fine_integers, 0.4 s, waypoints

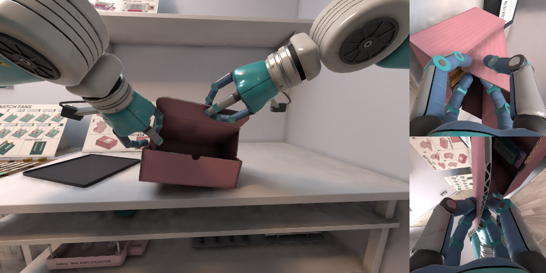R 465 45 1002, 43 80 -41, -90 35 -26, 2, tips 0 -8 123, 8 0 123, 0 8 124, -8 0 122. L 462 188 945, 82 6 -58, 29 82 49, 25, tips 0 19 123, 20 0 123, 0 -19 123, -13 0 120. Base. Head 9 10. Camera 170 15 996, 97 15 -17, 15 -99 0
46457,4458,100184,-12800,15713,5019,235,0,-796,12282,778,0,12301,0,779,12356,-849,0,12219,46232,18798,94538,6292,21224,4033,2476,0,1908,12297,1959,0,12317,0,-1908,12278,-1306,0,12007,0,0,0,1544,1671

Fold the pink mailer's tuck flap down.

46655,3780,100075,-12771,15826,4898,0,0,243,11672,-798,0,11286,0,-964,11264,563,0,11322,46308,17058,93275,5837,20698,4878,2501,0,1875,12339,1993,0,12282,0,-1919,12274,444,0,11031,-20,0,0,1545,1673
